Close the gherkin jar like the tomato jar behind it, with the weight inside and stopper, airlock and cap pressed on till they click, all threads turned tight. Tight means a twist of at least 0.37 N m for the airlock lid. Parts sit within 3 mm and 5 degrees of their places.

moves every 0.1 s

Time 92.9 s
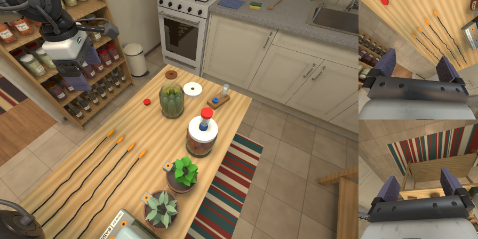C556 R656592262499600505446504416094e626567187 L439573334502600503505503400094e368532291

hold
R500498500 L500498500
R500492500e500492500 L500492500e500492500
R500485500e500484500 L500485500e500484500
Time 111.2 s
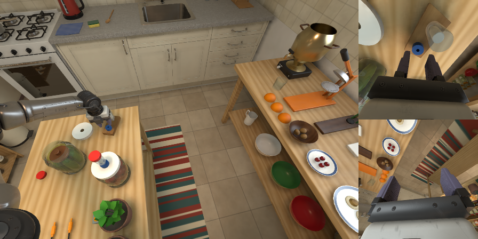C556 R656594264499600505445504416094e626569189 L403679365500600500597500523037e368588305

L500506500499502500500
hold
hold
hold
hold
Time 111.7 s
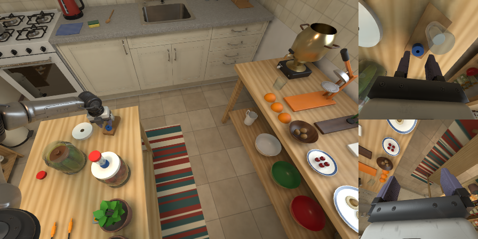C556 R656594264499600505445504416094e626569189 L403680365500600500598500522037e368589306

hold
L500508500500500500525
L499516500
L499520499
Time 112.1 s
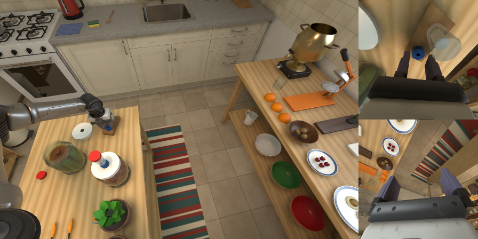C556 R656594264499600505445504416094e626569189 L403684365500600500598500522037e369591306

L500518499
L500514500
L500511500
L500507500
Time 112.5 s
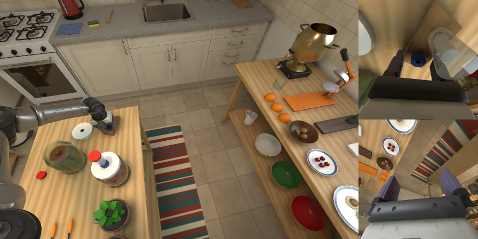C556 R656594264499600505445504416094e626569189 L403690365500600500598500522062e371595307

L500505500
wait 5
L500500500500500500460
L500500500500500500460
L500500500500500500460
hold
hold
hold
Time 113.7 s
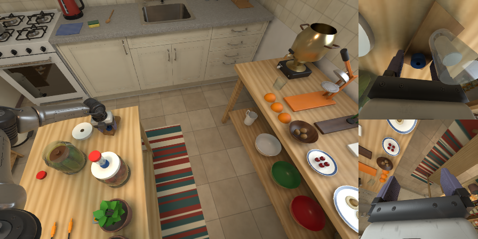C556 R656594264499600505445504416094e626569189 L403691365500600500598500522062e372595307

hold
hold
L500500500500500500460
L500500500500500500460
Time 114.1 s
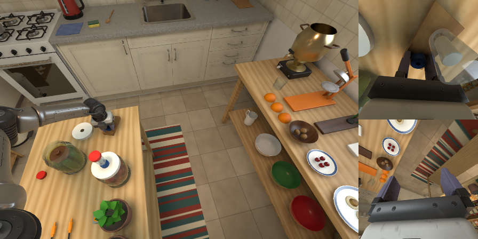C556 R656594264499600505445504416094e626569189 L403691365500600500598500522030e372595307

L500500500500500500465
hold
L500496500
L500488500
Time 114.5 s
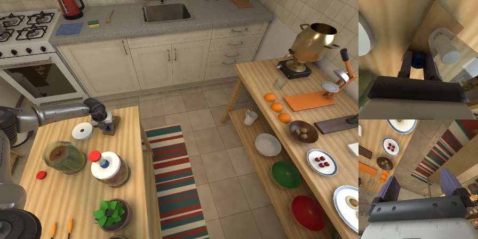C556 R656594264499600505445504416094e626569189 L403690365500600500598500522028e372595307

L492482500500497500500
L479481499500492500500
L465485498500486500500
L455491498500479500500
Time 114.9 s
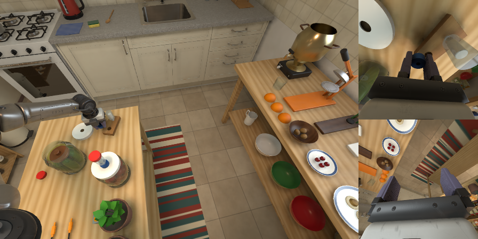C556 R656594264499600505445504416094e626569189 L393683364500600500593500536028e367589304

L449496498500475500500
L448500497500474500500
L453503497500477500500
L461506498500482501500
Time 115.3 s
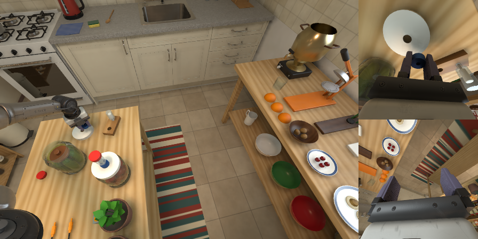C556 R656594264499600505445504416094e627569189 L374683363500600500577500563028e363585301

L471507499500488501500
L482507499501493500500
L490507499500496500500
L495506500
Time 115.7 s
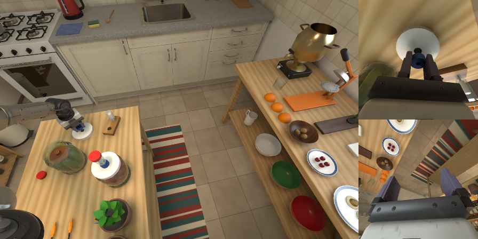C556 R656594264499600505445504416094e626569189 L365686363500600500568500573028e363586301

L499504500500499500500
L499502500
hold
hold
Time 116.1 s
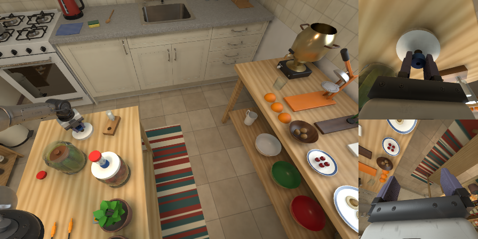C556 R656594264499600505445504416094e626569189 L365687363500600500568500574028e364587301

hold
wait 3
L501503500
L501506500
L501508499
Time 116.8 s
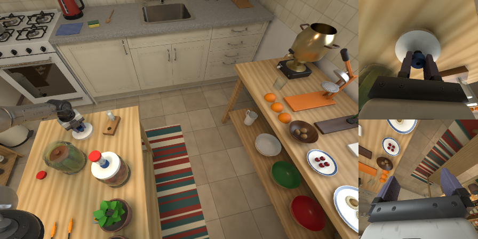C556 R656594264499600505445504416094e626569189 L365688363500600500568500574028e364588301

L500507499
L500507500
L500506500
L500506500
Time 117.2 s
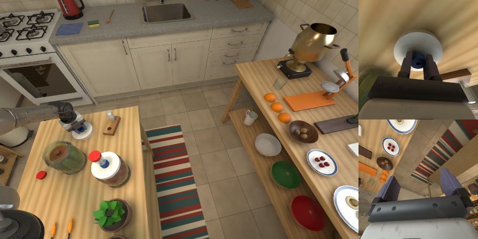C556 R656594264499600505445504416094e626569189 L365691363500600500568500574028e365590302

L500505500
L501506499
L502509498
L503511497
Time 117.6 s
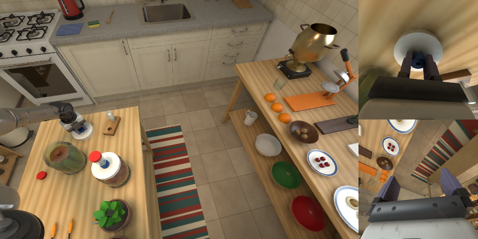C556 R656594264499600505445504416094e627569189 L365692363500600500568500574028e365591302

L503513496
L504516495
L505518494499501500500
hold
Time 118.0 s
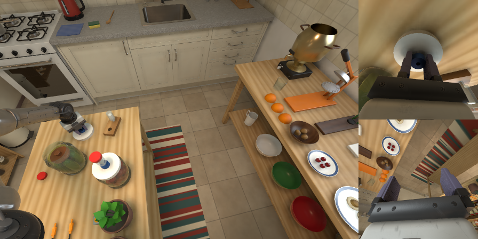C556 R656594265499600505445504416094e627569189 L365692363501600499568500574029e365591302

hold
hold
hold
hold
L504510495
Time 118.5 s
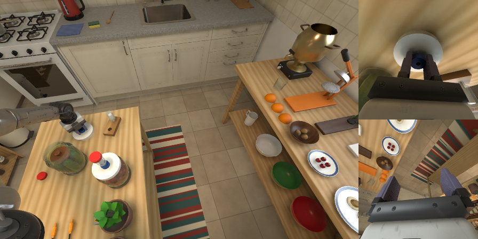C556 R656594264499600505445504416094e627569189 L365692363501600500568500573028e366591302

L503504496
L502498497
L501493499
L498490503
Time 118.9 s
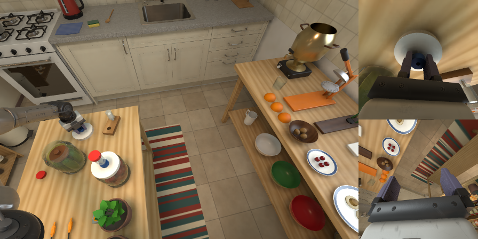C556 R656593264499600505445504416094e626569189 L365690362500600499568501573028e365590302

L498492503
L499497501
hold
L500500500
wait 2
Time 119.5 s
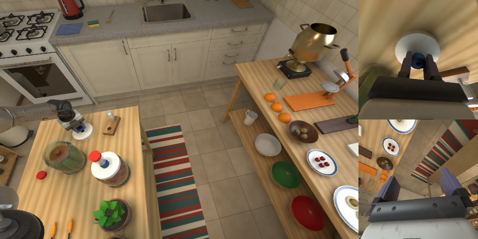C556 R656594264499600505445504416094e626569189 L365689363500600499568500573028e364589302

hold
hold
L501500499502500502500
L502501498504500504500
L502501498504500504500
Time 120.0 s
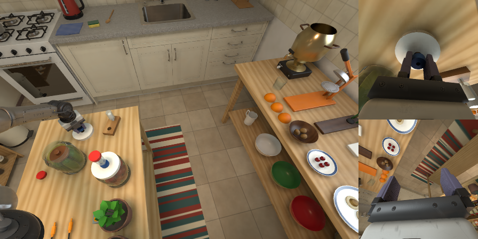C556 R656594264499600505445504416094e626569189 L365689363498600502568500573028e364588301

L501501498503500503500
L500503499
L500506500
L501507500
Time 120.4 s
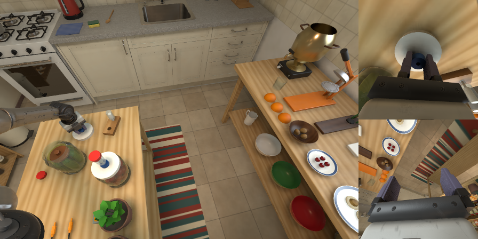C556 R656594264499600505445504416094e626569189 L365690362495600504568500573028e364588301

L500506500
L500505500
L500506500
L501506499
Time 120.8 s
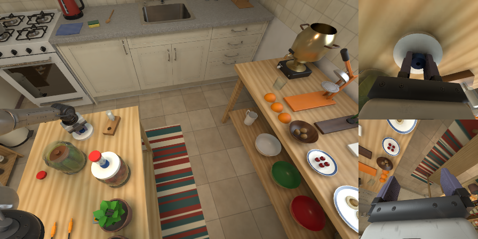C556 R656594264499600505445504416094e626569189 L365692362495600504568500573028e364590301

L502507498
L502509497
L503511496
L504514495
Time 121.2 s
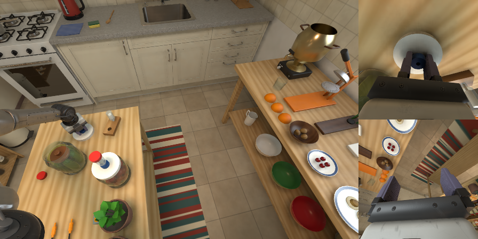C556 R656594264499600505445504416094e627569189 L365692362495600505568500573028e364590301

L505516494
L505515494
L505515494498501499500
hold
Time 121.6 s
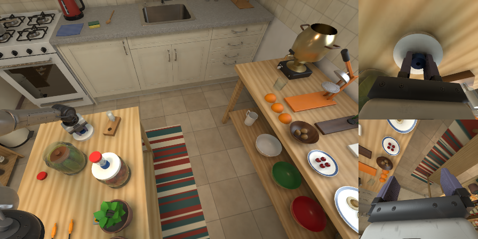C556 R656594264499600505445504416094e627569189 L365693362495600505568500573028e365590301

hold
hold
L505516494499500500500
L505516493
L505517493
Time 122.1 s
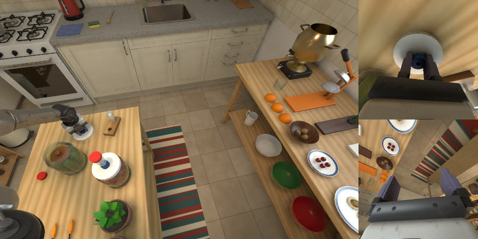C556 R656594264499600505445504416094e627569189 L366693362494600505568500573028e364590301

L505518493
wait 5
L504510495
L503501496500500500500
L502492498500499500500
L499481502500498500500
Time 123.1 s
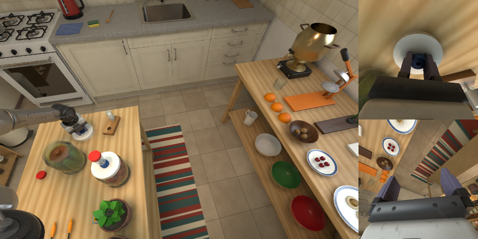C556 R656593264499600505445504416094e626569189 L366692361494600505568500574028e364588301

L497466504500493500500
L498457500500488500500
L500450494500482499500
L501447491499478498500
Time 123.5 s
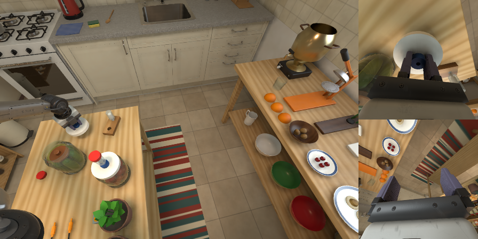C556 R656593264499600505445504416094e626569189 L365675361494600504555500584028e359577297

L501446488499475498500e485468478
L501448483499473498500e486469475
L502453475499472498500
L502458470499472498500
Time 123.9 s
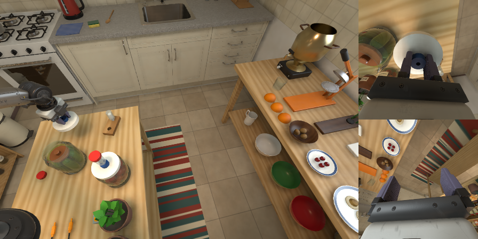C556 R656594264499600505445504416094e626569189 L366653354495600502520499598028e353562286

L503465463499472498500
L504472456499472498500
L505483449500473498500
L505493447500475498500
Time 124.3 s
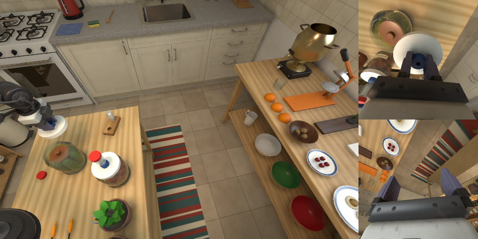C556 R656594264499600505445504416094e626569189 L367641339497600500484500599028e350547273

L504503452500479498500
L503509461500485499500
L502511473499490499500e500495491
L501510484499494499500
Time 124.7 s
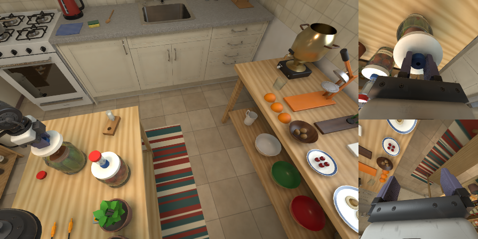C556 R656594264499600505445504416094e626569189 L369643321499600500458499591028e351539265

L501508493500497500500
L501506497
L500504499500499500500
hold
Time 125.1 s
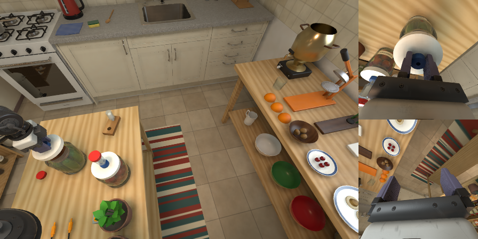C556 R656593264499600505445504416094e626569189 L369646318499600500454500589028e351540265

hold
hold
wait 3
L500501500499500502500
L501503501498500504500
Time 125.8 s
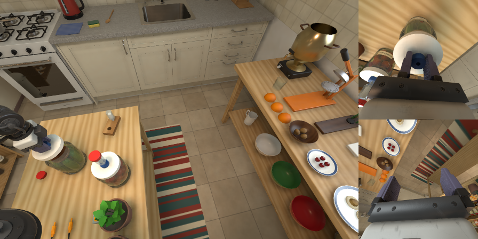C556 R656594264499600505445504416094e626569189 L369646318498600499454500589028e351540266

L501504501498500504500
L501505500498500503500
L500509500
L500513500499500501500
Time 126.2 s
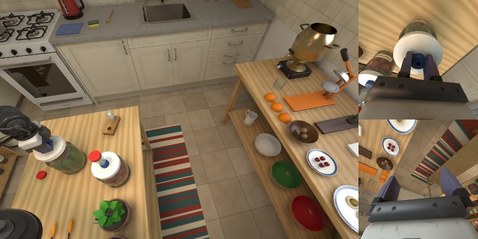C556 R656594264499600505445504416094e626569189 L369649318494600497454500589028e351541269

L500513500
L500511500
L500508500
L500506500
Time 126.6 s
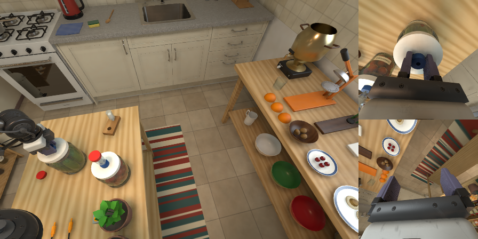C556 R656594264499600505445504416094e626569189 L369654318494600496454500589028e351544272

L500505500
L500504500
L500502500
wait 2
L500501500500500500540
L500501500500500500540
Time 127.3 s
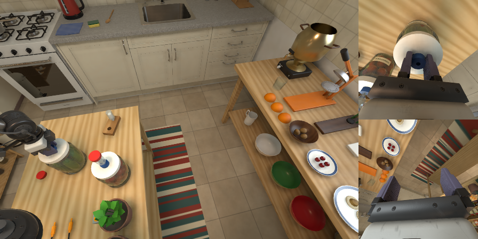C556 R656594264499600505445504416094e626569189 L369655318494600497454500589028e351545273

L500501500500500500540
L500501500500500500540
L500500500500500500540
L500500501500500500533
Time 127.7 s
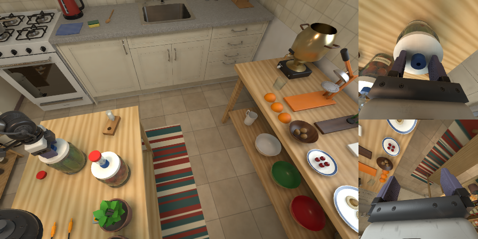C556 R656594264499600505445504416094e626569189 L369655318494600497454500589056e351545273

hold
hold
hold
hold
L500502499
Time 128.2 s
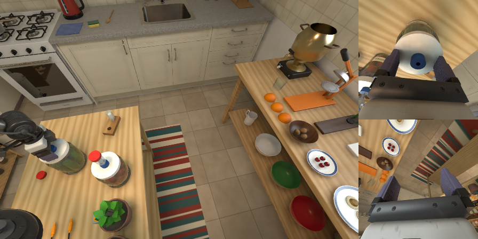C556 R656594264499600505445504416094e626569189 L369655318494600497454500589080e351545273

L501505498499500500500
L501507498499507500500
L501507498499520500500
L501507498499534500500
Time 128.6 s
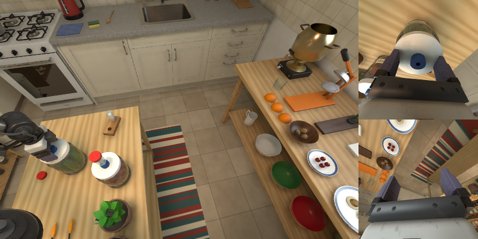C556 R656594264499600505445504416094e627569189 L369655318494600498465500594079e351545273

L501507498499546500500
L501507499499552500500e500502502
L501507499499554500500e500502502
L501507499500555501500e501501503
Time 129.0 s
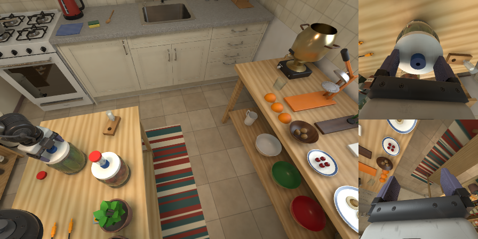C556 R656594264499600505445504416094e627569189 L369655318495600502534500594079e352544273

L501507499500555501500e501499503
L501507499500555501500
L501507500500555500500
L502507500500555500500
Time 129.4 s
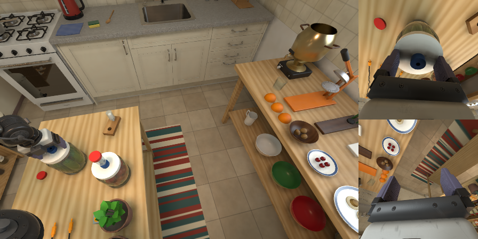C556 R656594264499600505445504416094e627569189 L369655318498600505590500543079e352542273

L502507500501555500500
L502507500501555500500
L502507500501555499500e498505500
L502507500501555499500e496506497
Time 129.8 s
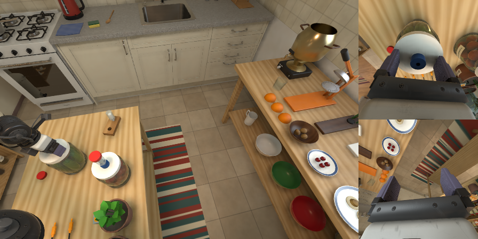C556 R656594264499600505445504416094e627569189 L369655318501600505597500476079e353541273

L503507500502555499500e496508498
L503507499501555498500e496508498
L503507499501555498500e496509498
L503507499500555498500e496510499
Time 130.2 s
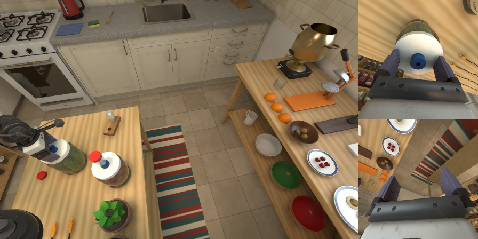C556 R656594264499600505445504416094e627569189 L369656318505600503543500410079e351543271

L503507499500555498500e496510499
L503507499500555498500e497510501
L503507498500555498500e497510501
L503507498499555498500e498510503
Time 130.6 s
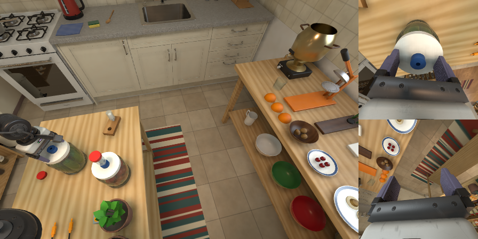C556 R656594264499600505445504416094e627569189 L369656318506600498467500406079e350546270

L503507498499555499500e498509503
L503507498499555499500e499508504
L503507498499555499500e499507504
L502507498499555499500e499506503
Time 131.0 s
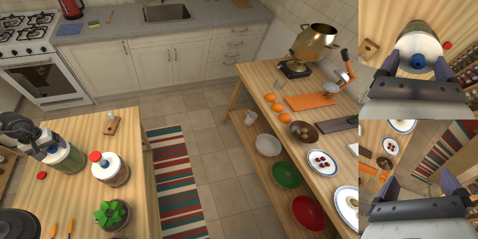C556 R656594264499600505445504416094e627569189 L369656318503600495414500448079e350548271

L502507498499555499500
L502506498498549499500
L502506498498537499500
L502506498499523500500
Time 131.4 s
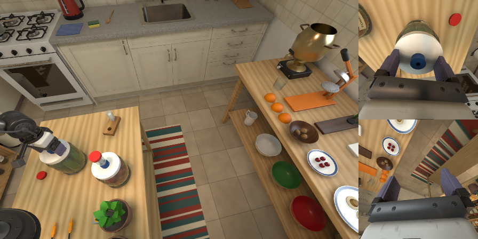C556 R656594264499600505445504416094e627569189 L369656318498600494403500522079e350548271

L502506498499511500500
hold
hold
L501503498
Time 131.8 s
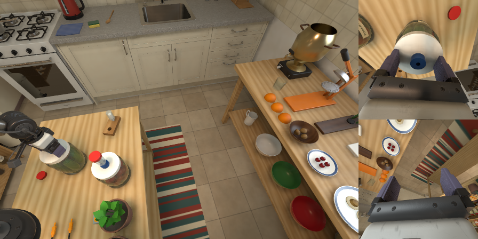C556 R656594264499600505445504416094e627569189 L369656318498600494405500531079e350548271

L500500499
L500498500
L500496500500498500500
L500496500500490500500
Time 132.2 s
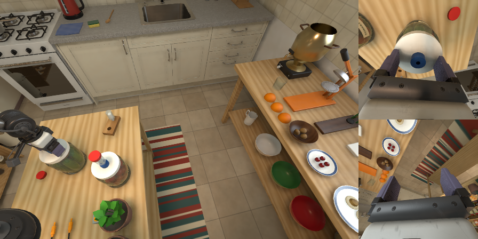C556 R656594264499600505445504416094e626569189 L369655318498600493405500530080e350547271

L500499500500479500500
L500500500500463500500e499501498
L501500500500451500500
L501500500500445500500
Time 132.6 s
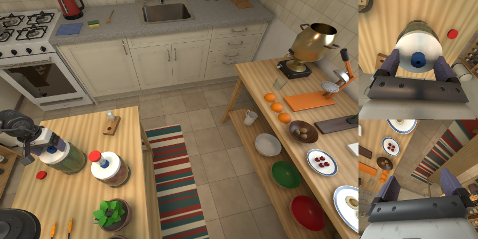C556 R656594264499600505445504416094e626569189 L369655318502600493404500472080e349547270

L501501500500444500500
L501500500500444500500e500498498
L500500501500444500500
L500500501500444500500
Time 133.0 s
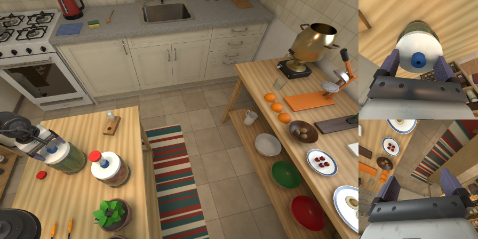C556 R656594264499600505445504416094e626569189 L369655318506600497454500411080e350546270

L500500501500443500500
L501500501500443500500
L500500500500444500500e503495502
L500500501500444500500
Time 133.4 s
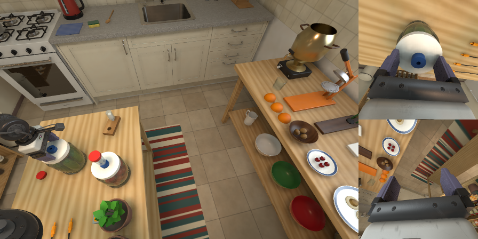C556 R656594264499600505445504416094e626569189 L370655318507600502525500403080e351543271

L499500501500444500500
L499500501500444500500
L499500500500444500500e504495505
L500500500500443500500
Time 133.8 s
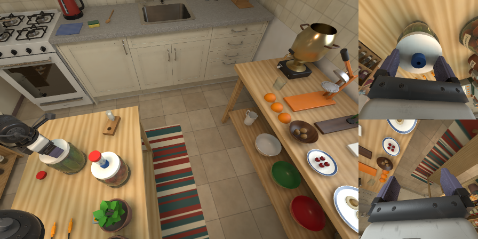C556 R656594264499600505445504416094e626569189 L369654318503600507592500460080e353540273

L500501500500443500500
L499501500500443500500
L499500500500444500500e500502501
L499500499500444500500
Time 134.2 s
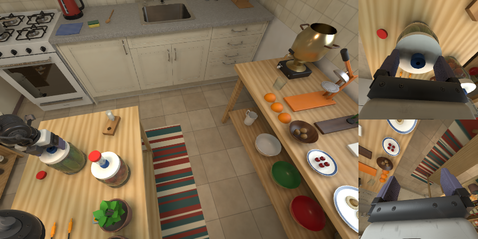C556 R656594264499600505445504416094e626569189 L369654318497600507592500540080e354539275

L500500499500444500500
L500500500500443500500
L500500500500444500500
L499500499499450500500
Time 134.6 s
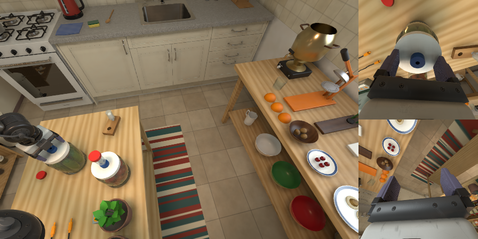C556 R656593264499600505445504416094e626569189 L369654318493600503534500594080e354540275

L500500499500459500500
L500500500500476500500
hold
hold
